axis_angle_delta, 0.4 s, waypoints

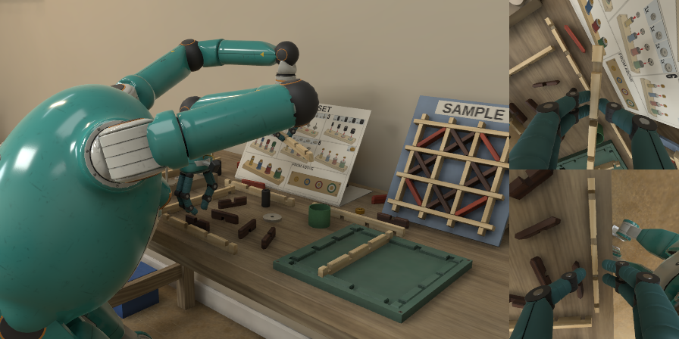R 250 36 864, 0 -1 -100, -88 -47 0, 23, tips 0 -21 145, 12 19 147, -12 19 147. L 554 257 976, 0 0 -100, 100 0 0, 6, tips 0 13 144, 12 -10 146, -12 -10 146. Base. Camera 26 -1198 1320, 28 92 -28, 96 -29 0

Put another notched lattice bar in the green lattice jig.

right position: -0.2 0.1 -5.1; rotation: 0.55 -0.33 -0.76 0.1; gripper: 1.5; thumb: 0.0 0.3 0.0; index: 0.0 -0.4 0.0; middle: 0.0 -0.4 0.0
left position: 0.0 0.0 0.0; gripper: 0.0; thumb: 0.0 -2.4 -1.2; index: 0.0 1.9 -0.9; middle: 0.0 1.9 -0.9
